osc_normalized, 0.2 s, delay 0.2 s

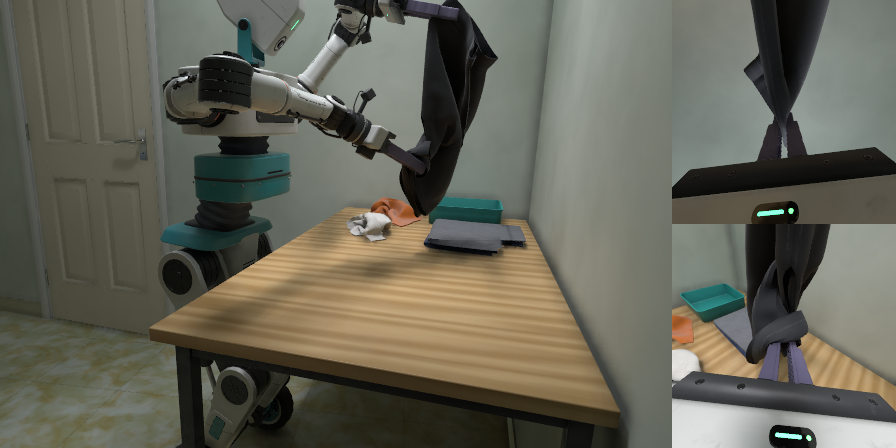R 529 11 1021, 66 58 -47, 66 -75 -1, 13. L 581 55 1368, 97 9 -21, -11 99 -9, 9. Base. Camera 758 -1074 1120, -37 90 -22, 92 38 2

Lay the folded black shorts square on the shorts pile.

[-0.012, -0.011, 0.008, 0.000, 0.000, 0.000, 0.80, 0.000, 0.000, 0.000, 0.000, 0.000, 0.000, 0.91, 0.000, 0.000, 0.000]
